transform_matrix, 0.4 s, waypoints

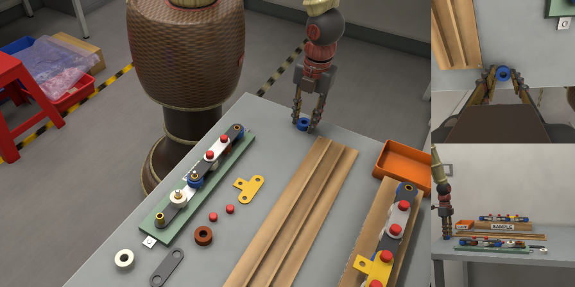R 470 -248 805, 0 0 -100, -98 19 0, 36. Base. Camera 531 -1027 1481, -27 64 -72, 93 37 -1
matrix: -0.188 -0.982 -0.003 0.470 -0.982 0.188 0.002 -0.248 -0.002 0.004 -1.000 0.805; gripper: 0.036
base: 0.000 0.000 0.000

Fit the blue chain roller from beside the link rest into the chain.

matrix: -0.188 -0.982 -0.003 0.466 -0.982 0.188 0.002 -0.255 -0.002 0.004 -1.000 0.824; gripper: 0.026
